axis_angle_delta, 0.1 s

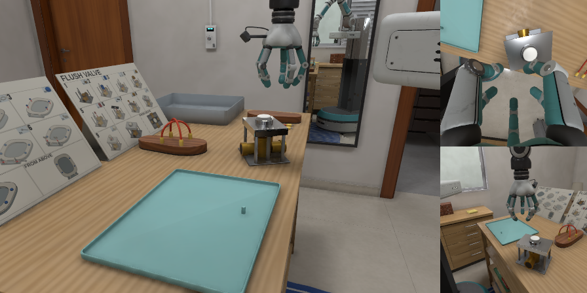R 558 -53 249, 0 0 -100, -4 -100 0, 68, tips 0 -43 147, 39 -13 147, 24 34 146, -24 34 146, -39 -13 147. Base. Camera -31 593 372, 75 -56 -35, -60 -80 -1

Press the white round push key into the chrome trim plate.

position: 0.0 0.0 -0.1; rotation: 0.12 0.99 -0.08 0.2; gripper: 8.8; thumb: 0.0 -1.0 0.0; index: 1.1 -0.3 0.0; middle: 0.6 0.8 0.0; ring: -0.6 0.9 0.0; little: -1.0 -0.3 0.0
base: 0.0 0.0 0.0
